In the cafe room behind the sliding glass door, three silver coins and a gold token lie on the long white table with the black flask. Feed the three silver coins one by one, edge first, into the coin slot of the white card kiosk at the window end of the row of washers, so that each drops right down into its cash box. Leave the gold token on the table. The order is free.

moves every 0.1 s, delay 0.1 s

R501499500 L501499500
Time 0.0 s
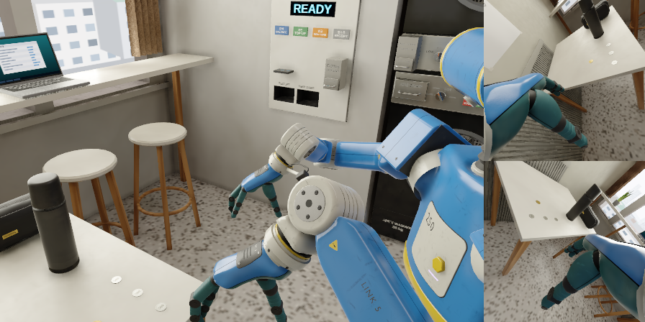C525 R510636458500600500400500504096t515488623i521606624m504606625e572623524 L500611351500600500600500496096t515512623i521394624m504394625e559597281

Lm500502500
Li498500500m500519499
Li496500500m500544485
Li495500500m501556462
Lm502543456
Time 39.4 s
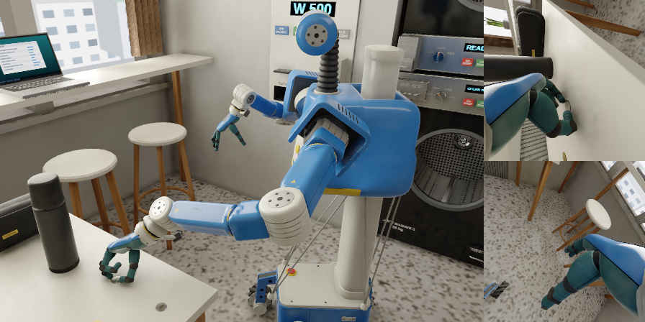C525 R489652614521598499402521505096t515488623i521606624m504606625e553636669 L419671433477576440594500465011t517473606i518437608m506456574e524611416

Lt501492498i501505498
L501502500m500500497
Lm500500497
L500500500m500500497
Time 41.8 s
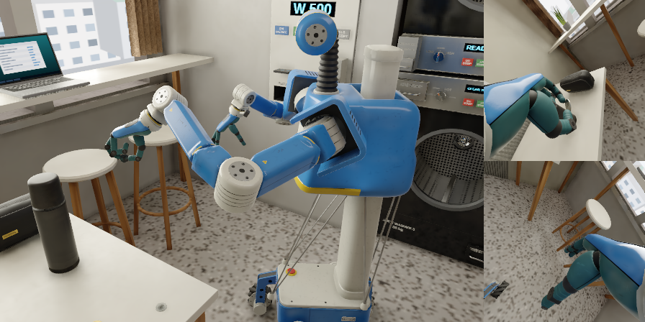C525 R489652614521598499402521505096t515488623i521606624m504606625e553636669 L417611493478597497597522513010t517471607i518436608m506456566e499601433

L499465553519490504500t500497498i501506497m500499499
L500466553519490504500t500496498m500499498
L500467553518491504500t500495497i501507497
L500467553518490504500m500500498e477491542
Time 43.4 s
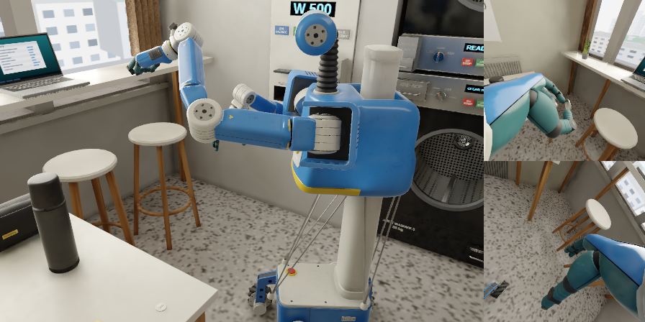C525 R489652614521598499402521505096t515488623i521606624m504606625e553636669 L415567573451567555575501566010t517471607i518436608m506455563e477585497

L501493511
Lt499496498
Lt499498499i501505498
Lt499499499i501504498m500500501
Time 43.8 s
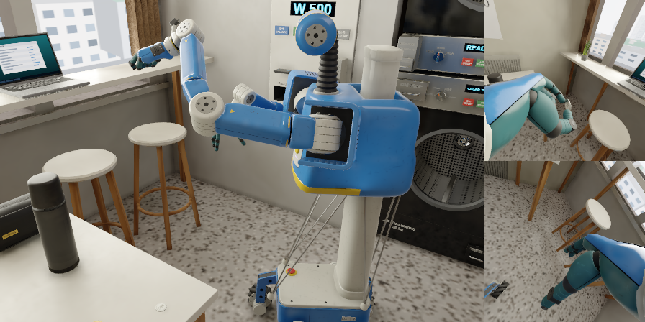C525 R489652614521598499402521505096t515488623i521606624m504606625e553636669 L415565578449565556574500567010t517471607i518436608m506455563e478582502

L501498498501500500500m500500502
hold
Lm500500502 B500500499
B500498494
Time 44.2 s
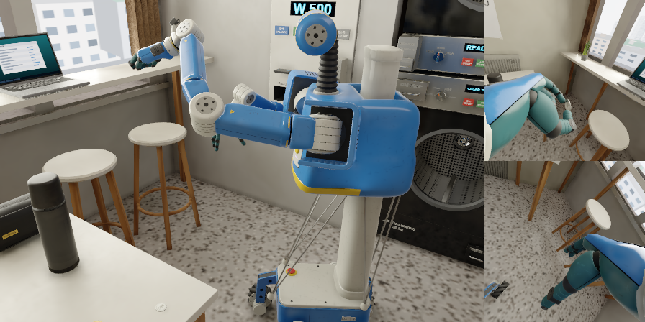C525 R489652614521598499402521505096t515488623i521606624m504606625e553636669 L415564577449565557574499567010t517471607i518436608m506455564e478583502

B499496486
B499494477
B498492469
B498490461
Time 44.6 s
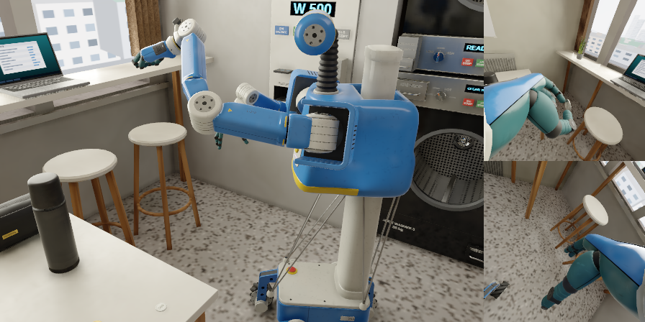C525 R493652620521598498403521510096t515488623i521606624m504606625e558636672 L417564586452564559577499564010t517471607i518437608m506455565e476583507

B497488454
B497487447
B497485440
B496483434
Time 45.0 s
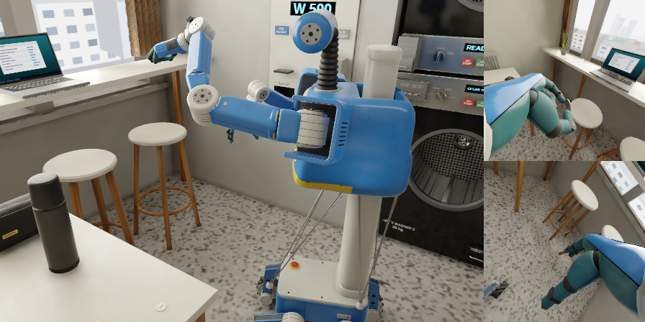C525 R506652636521598495405521523096t515488623i521606624m504606625e576636678 L426565614460565565585499553010t517471607i518437608m506455565e474582526

B496482429
B495481425
B495480421
B495479418
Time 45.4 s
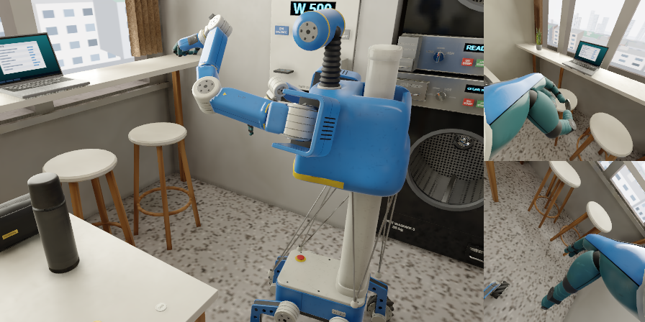C525 R529652658519598491412521542096t515488623i521606624m504606625e605636684 L446565652474565572594499534010t517471607i518437608m506455565e475582554

B495478414
B494478413
B494477412
B494477411
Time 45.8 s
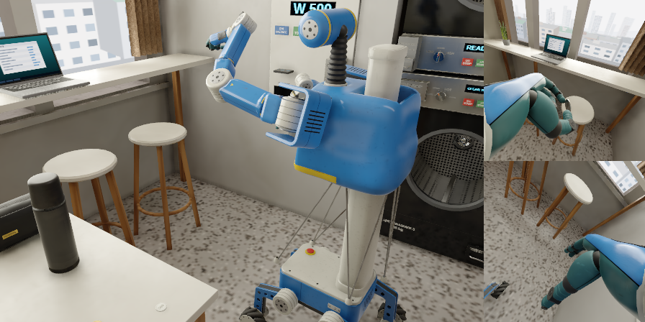C525 R561652676516598486424521562096t515488623i521606624m504606625e641636682 L479565690493565576599499510010t517471607i518437608m506455565e484582588

L501498497 B494478411
B494478413
B494479415
B495479416
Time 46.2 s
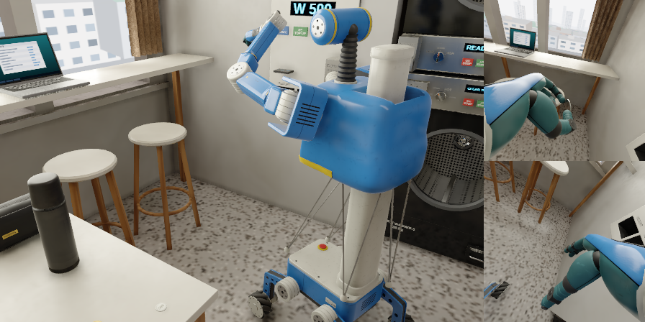C525 R594652685513598483440521577096t515488623i521606624m504606625e677636672 L517565717509565576599499488010t517471607i518437608m506455565e502583619

B495480421
B495480424
B495482430
B496484436
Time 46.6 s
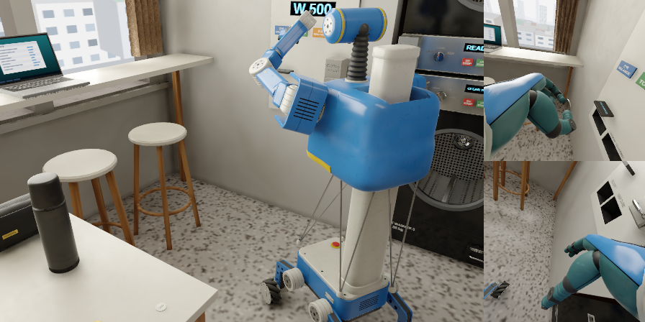C525 R633652686508598481461521590096t515488623i521606624m504606625e707636655 L567565736528565571593499464010t517471607i518437608m506455565e524583644

B497485441
B497487448
B498489455
B498491462
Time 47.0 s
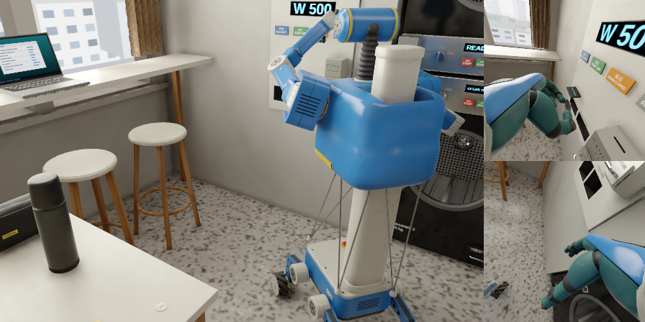C525 R657652681505598480476521595096t515488623i521606624m504606625e726636638 L600565742539565565586499449010t517471607i518437608m506455565e544583658

B498492470
B499494477
B500496486
hold
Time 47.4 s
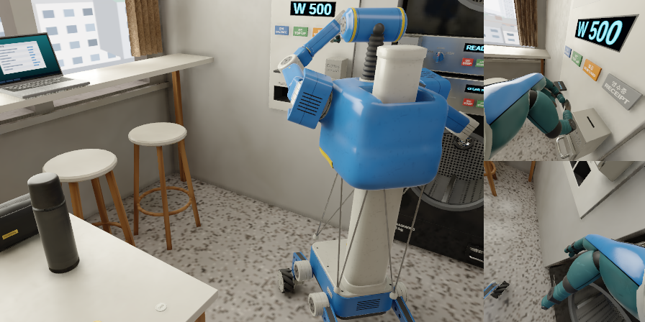C525 R669652678503598479484521596096t515488623i521606624m504606625e735636628 L617564742544565562582500442010t517471607i518437608m506455565e556583664

hold
hold
hold
hold
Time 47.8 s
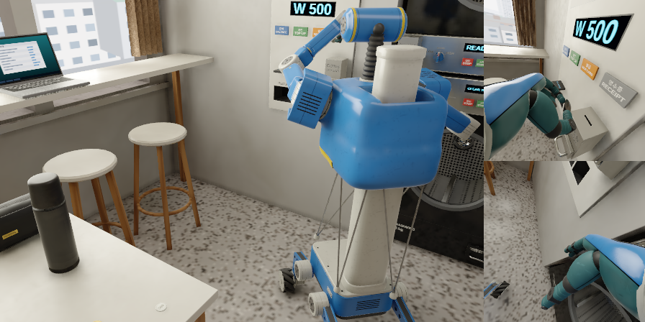C525 R669652678503598479484521597096t515488623i521606624m504606625e736636627 L617565742545565562581499442010t517471607i518437608m506455565e557583665

hold
L503501504
L505504509
L508507514499500501500
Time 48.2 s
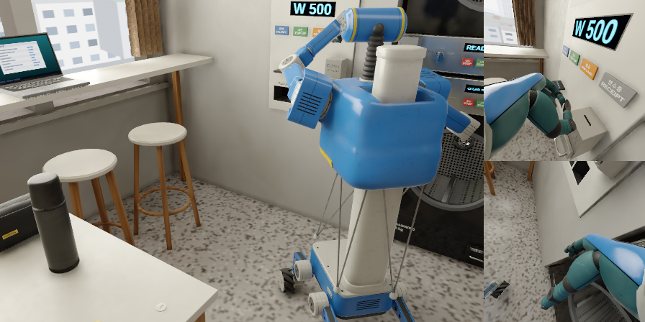C525 R669652678503598479484521597096t515488623i521606624m504606625e736636627 L618565743545565562581499442010t517471607i518437608m506455565e557583665

L509508516
L511510518499499501500
L512512521499499501500
L513516523498500502500
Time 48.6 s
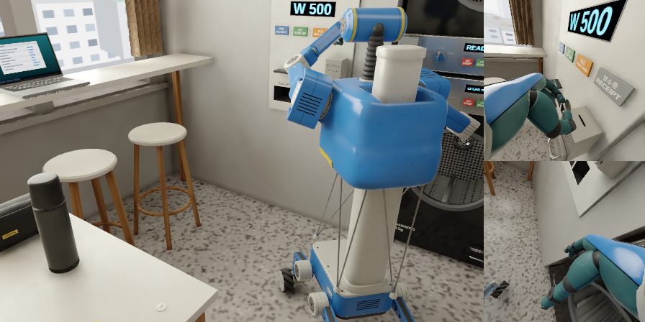C525 R669652678503598479484521597096t515488623i521606624m504606625e736636627 L622569750544566561582499442010t517471607i518437608m506455565e563582665

L513518524498500502500t501497498
L512520521i501505498m500500499
L510519517500499501500t501496498m500500498
L507518512t500495497i501506497
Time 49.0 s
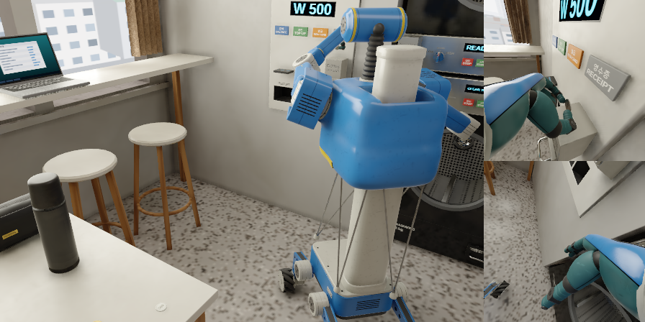C525 R669652678503598479484521597096t515488623i521606624m504606625e736636627 L627577759542569559582500442010t518471607i518436608m506455565e572581664

L504515508500500500500t499498498i500504498
L502515504
L500512501m500500501
L500508499m500500502
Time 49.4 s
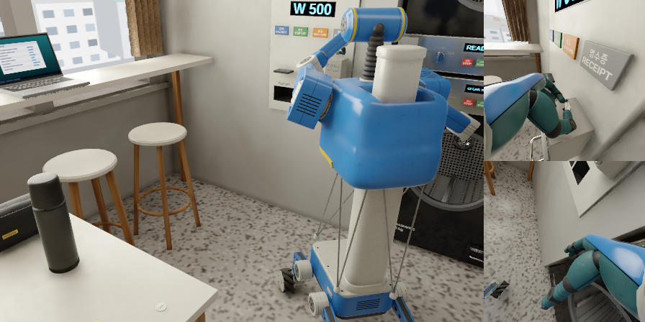C525 R669652678503598479484521597096t515488623i521606624m504606625e736636627 L629583763542569559582500443010t517471606i518436608m506455564e576583664

hold
hold
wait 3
L498498498
hold
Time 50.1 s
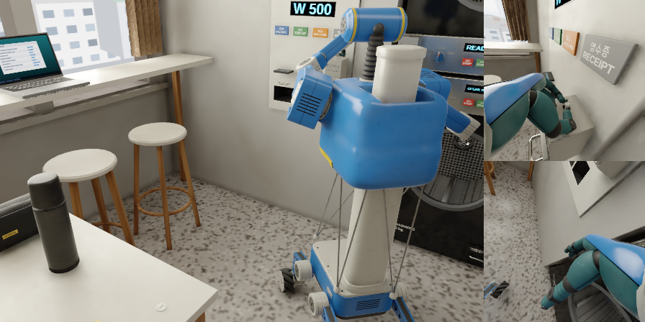C525 R669652678503598479484521597096t515488623i521606624m504606625e736636627 L629585763542569559582500443010t517471606i518436608m506455565e576585664

hold
hold
L499500499
L500503499500499500500
L500505499
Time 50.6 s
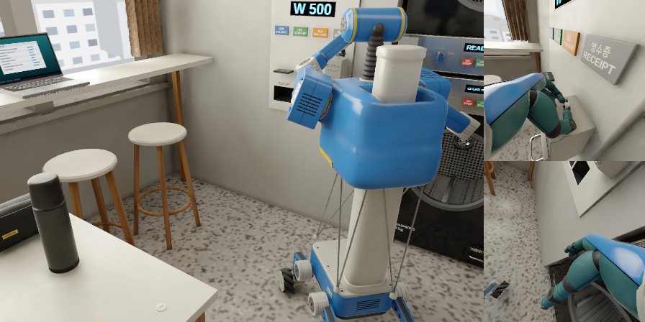C525 R669652678503598479484521597096t515488623i521606624m504606625e736636627 L629585763542569559582500443010t517471606i518436608m506455565e575585664

L500505498
L499504498
L498503498
L498502499
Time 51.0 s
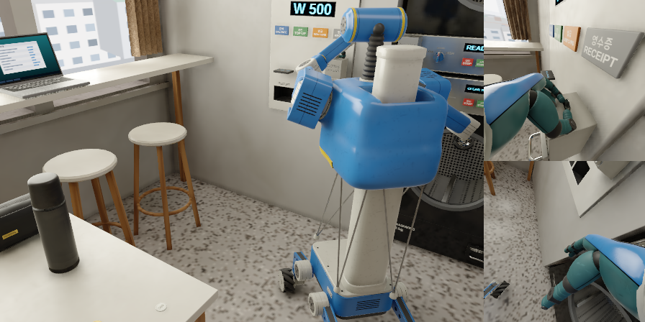C525 R669652678503598479484521596096t515488623i521606624m504606625e736636627 L630588763541569559582500443010t517471606i518436608m506455565e576586664

hold
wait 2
Lt500499499i501503498
Lt500499500i500501500
Lt500501500i500499500
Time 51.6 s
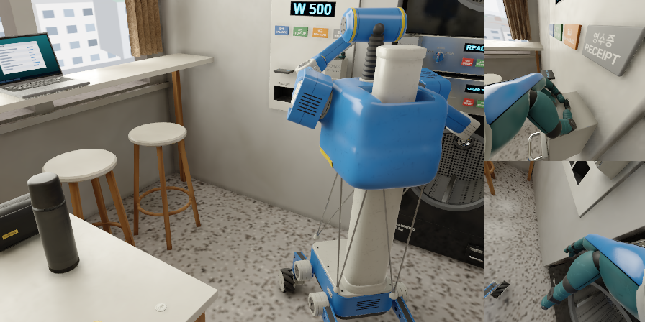C525 R669652678503598479484521597096t515488623i521606624m504606625e736636627 L629588763541569559582500443010t517471606i518436608m506455565e575587664

Lt500504500i500497500
Lt499506501i499494500
Lt499504500m500501504
Lt500502500m500500505
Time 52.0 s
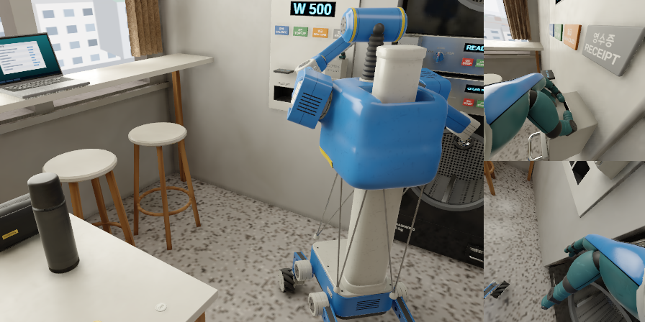C525 R669652678503598479484521597096t515488623i521606624m504606625e736636627 L629588763541569559582500443015t517474607i517433608m506455565e575587664

Lm500500506
L498497498m500500505
L495493495i500500499
L491489490
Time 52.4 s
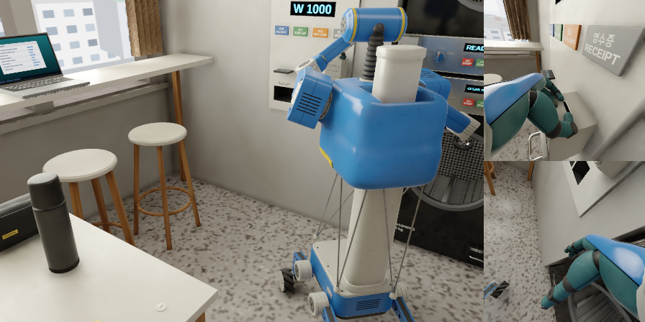C525 R669652678503598479484521596096t515488623i521606624m504606625e736636627 L629588763541569559582500443018t517476607i517430608m506456572e575587664

L486487485m500500501e482499503
L480487482500501501500
L471491478498503505500
L462496474496505508500
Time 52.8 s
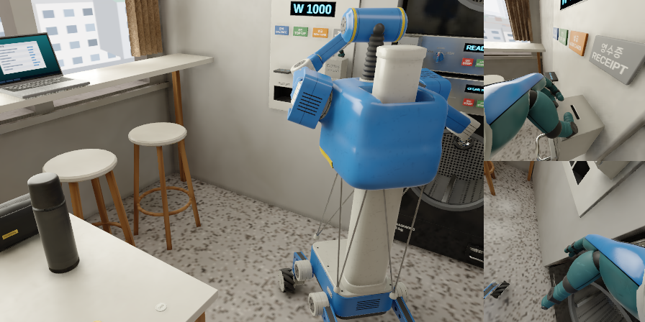C525 R669652678503598479484521596096t515488623i521606624m504606625e736636627 L625584759541569560582500443018t517476607i517430607m506456574e569587665

L454502470494506511500
L449507468493508513500e448509496
L447512468492509515500
L447516469492509516500
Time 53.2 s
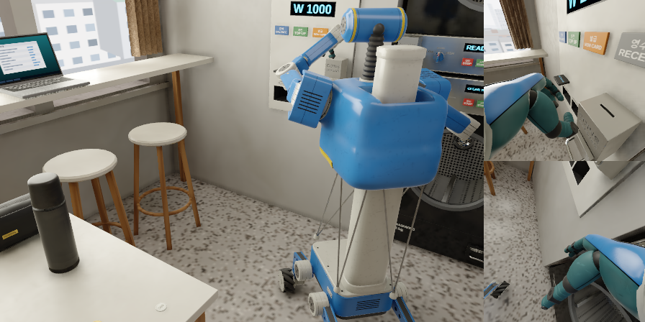C525 R669652678503598479484521596096t515488623i521606624m504606625e736636627 L609585748536577553577507437018t517476607i517430607m506456574e551591665

L448519470492510517500
L447520471491510517500
L448521472491510517500
L448522472490510518500e455504478
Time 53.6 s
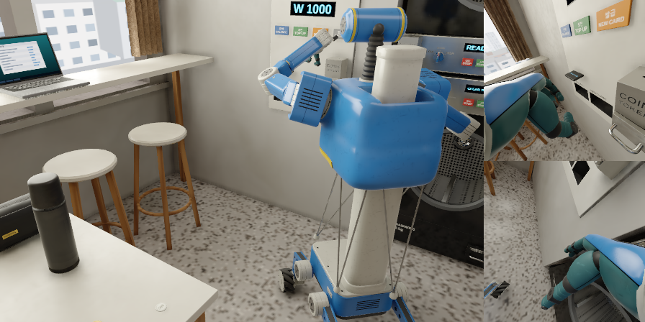C525 R669652678503598479484521596096t515488623i521606624m504606625e736636626 L592592738525587543568516428018t517476607i517430607m506456574e532596660

L450524472491511518500
L450524473491511518500
L452525474491510518500
L452525474490510518500
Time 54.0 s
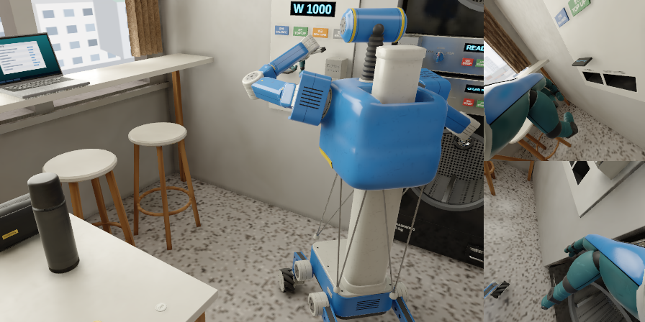C525 R669652678503598479484521596096t515488623i521606624m504606625e736636627 L569602726507596529551522417018t517476607i517430607m506456574e515598651

L452526474490510518500
L452527474491510517500
L452527475491510517500e468499463
L452528474491510517500e468497459
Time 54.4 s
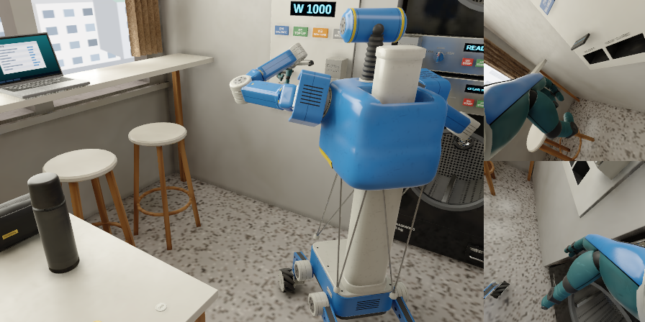C525 R669652678503598479484521596096t515488623i521606624m504606625e736636626 L551612717487597518534521408018t517476607i517430607m506456574e501600639

L452528474491511518500
L452530474491511518500
L452530475492510517500
L451531474492509516500
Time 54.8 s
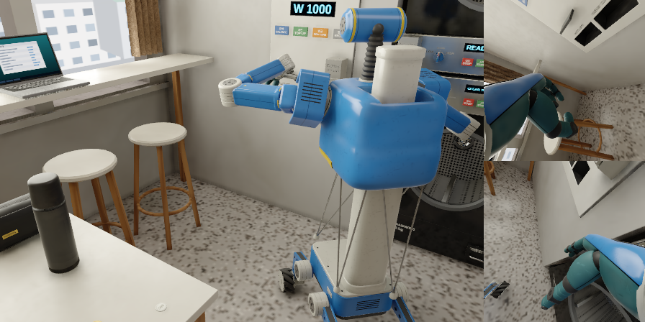C525 R669652678503598479484521596096t515488623i521606624m504606625e736636626 L532624707466594510516517403018t517476607i517430607m506456574e490599624

L451531473492509516500
L453530474493509515500
L456528476493508514500
L460525479494507512500
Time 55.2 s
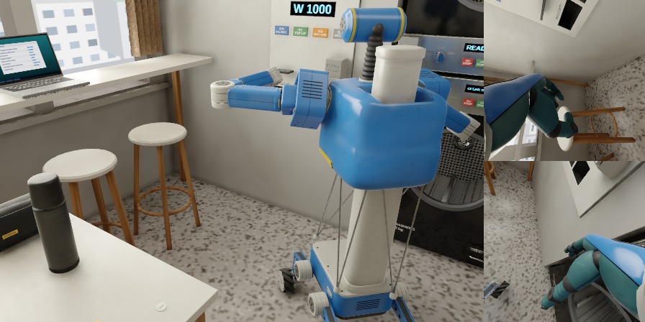C525 R669652678503598479484521597096t515488623i521606624m504606625e736636626 L513635698448585507501509400018t517476607i517430607m506456574e483596607

L465523481495506510500
L470519484496505508500
L481512489
hold
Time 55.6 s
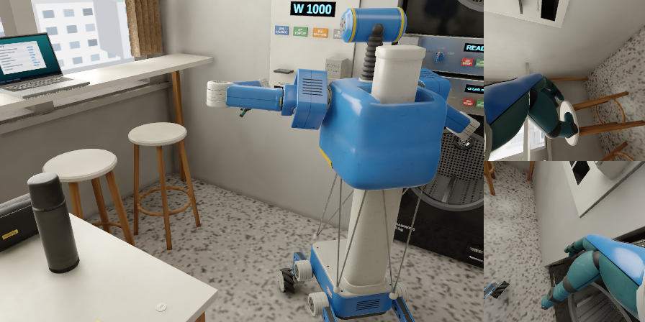C525 R669652678503598479484521597096t515488623i521606624m504606625e736636626 L498644691437578506492501400018t517476607i517430607m506456574e481592595

hold
hold
hold
hold
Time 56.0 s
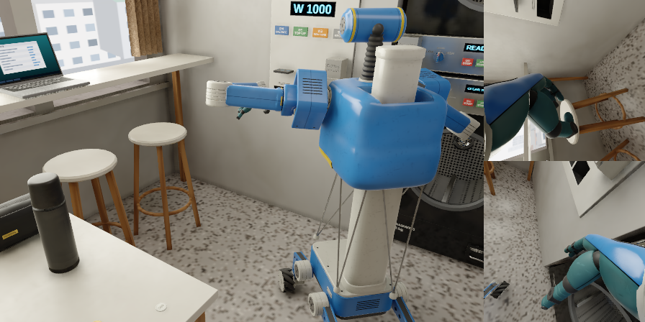C525 R669652678503598479484521597096t515488623i521606624m504606625e736636627 L496646690436577506491500400018t517476607i517430607m506456574e480591593

L501498500
L502498500
hold
L501499500
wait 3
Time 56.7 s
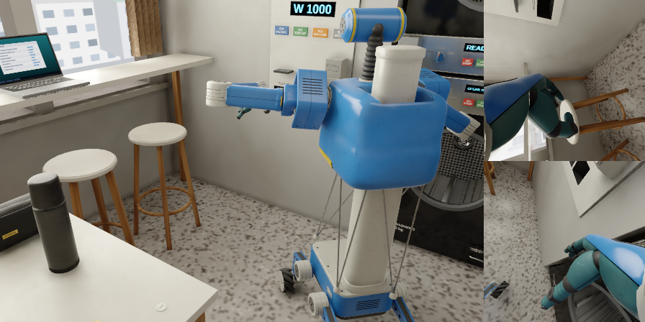C525 R669652678503598479484521597096t515488623i521606624m504606625e736636627 L496646690436577506491500400018t517476607i517430607m506456574e480592594

B500501503
B500502510
B500503518
B501505525
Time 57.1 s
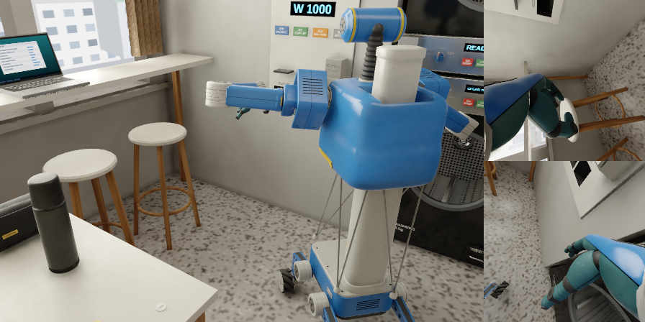C525 R667652678504598479483521596096t515488623i521606624m504606625e735636628 L494646688436577505493500400018t517476607i517430607m506456574e480592592

B501507532
B501508540
B501509547
B501510553
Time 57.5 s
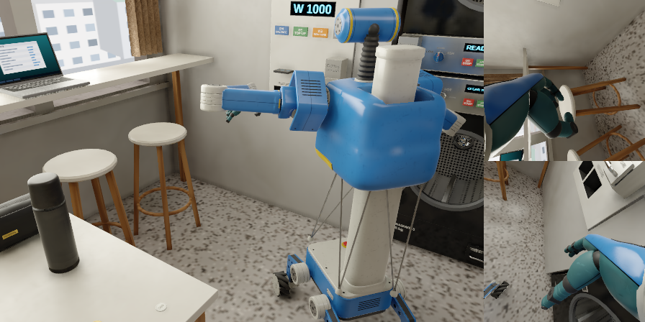C525 R653652683506598480473521594096t515488623i521606624m504606625e728636638 L480646675436577498503500400018t517476607i517430607m506456574e476592580

B501511559
B500512565
B501514569
B501515574
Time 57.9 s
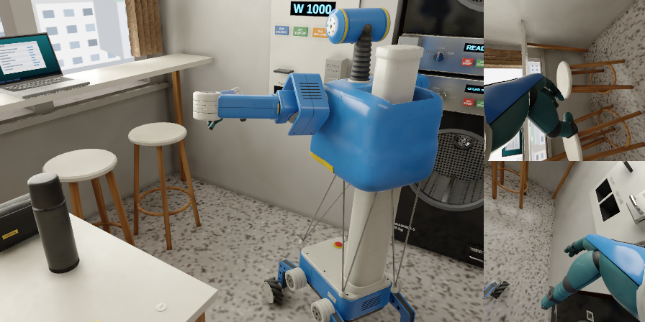C525 R632652686509598481460521589096t515488623i521606624m504606625e711636654 L463646653437577489518500402018t517476607i517430607m506456574e472592556

B501515578
B501516582
B501516584
B501517587
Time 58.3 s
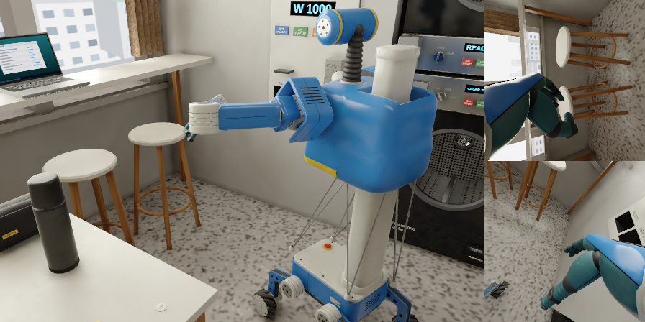C525 R601652685513598483441521578096t515488623i521606624m504606625e685636672 L443646616441577476539500408018t517476607i517430607m506456574e473592523

B500517588
B501518590
B501517589
B501517590
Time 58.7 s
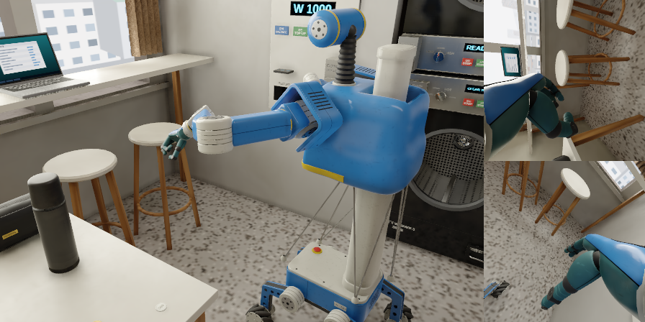C525 R562652675517598487422521559096t515488623i521606624m504606625e651636684 L430646564450577460563501422018t517476607i517430607m506456574e483592488

B501517588
B501517587
B501517583
B501516581
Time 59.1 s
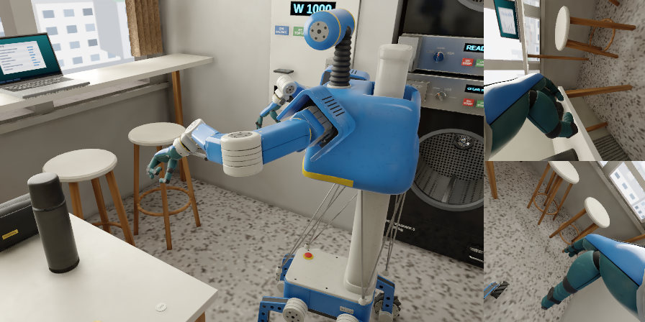C525 R532652656520598492410521537096t515488623i521606624m504606625e615636687 L431646516462577449580500440018t517476607i517430607m506456574e501592455

B501515576
B500514573
B500513567
B501512562
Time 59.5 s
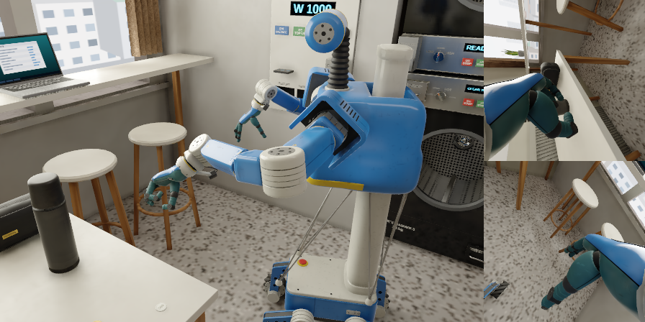C525 R510652635521598497404521517096t515488623i521606624m504606625e583636683 L441646476473577442591501459018t517476607i517430607m506456574e524592431

B501511557
B501510550
B501508544
B501507537
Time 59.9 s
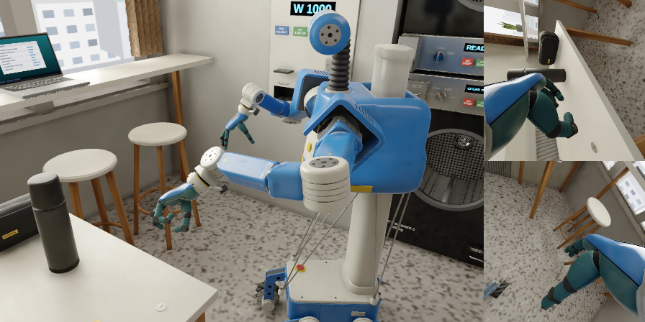C525 R497652616521598500402521502096t515488623i521606624m504606625e561636675 L454646449483577439596501474018t517476607i517430607m506456574e544592417

B500506530
B500505522
B500503515
hold
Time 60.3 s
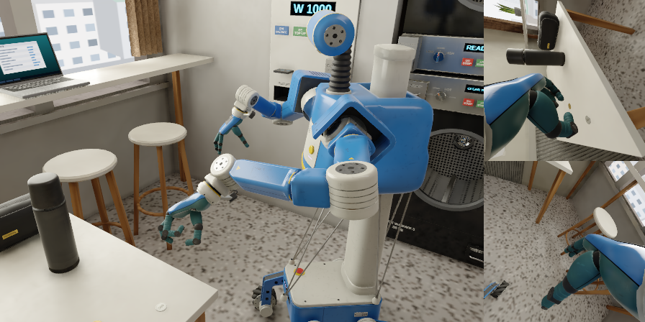C525 R492652606521598502402521494096t515488623i521606624m504606625e550636669 L462646436488577437598501481018t517476607i517430607m506456574e555592411

hold
hold
hold
hold
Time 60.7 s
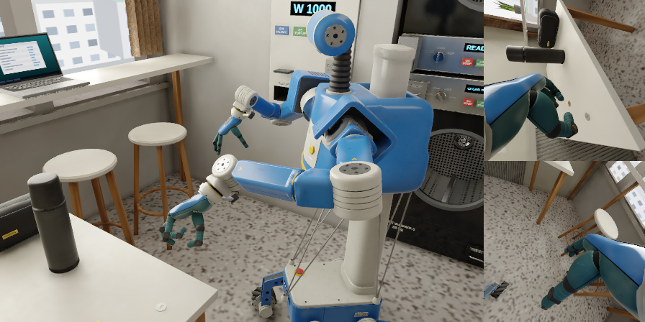C525 R491652606521598502402521493096t515488623i521606624m504606625e548636668 L463646435488577437598500482018t517476607i517430607m506456574e557592410

hold
L497502489
L492505477
L489510467
L488512465
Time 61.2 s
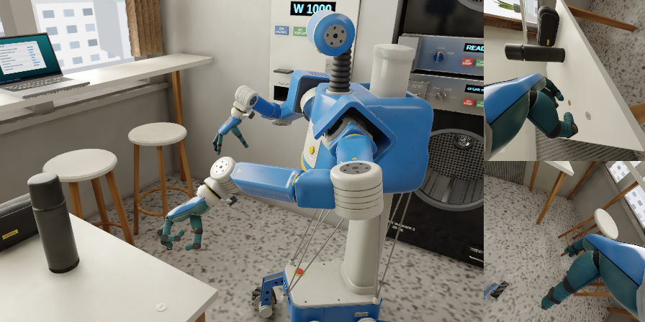C525 R491652606521598501402521493096t515488623i521606624m504606625e548636668 L462647433488577437598500482018t517476607i517430607m506456574e558592410

L487517463
L487520464
L489524469
L492525476
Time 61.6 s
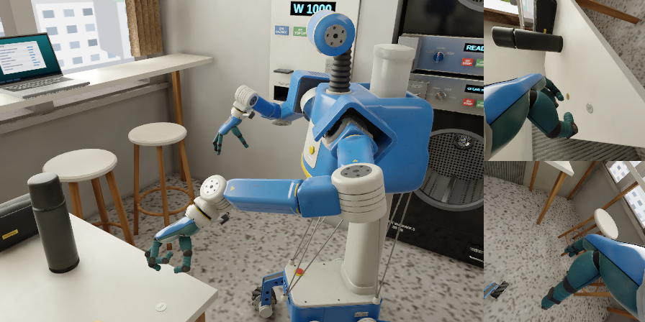C525 R491652606521598501402521494096t515488623i521606624m504606625e548636668 L456653418488577437598500482018t517476607i517430607m506456574e559594410

L495526485
L497524491499500500500
L499516497
hold
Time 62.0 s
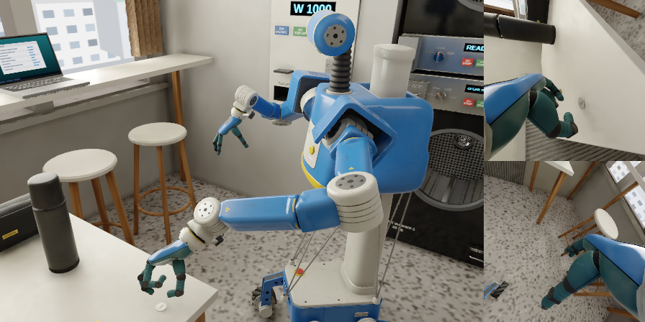C525 R491652606521598501402521494096t515488623i521606624m504606625e548636668 L453664411488577437598500482018t517476607i517430607m506456574e557599410

hold
hold
hold
L501505500
L500510501
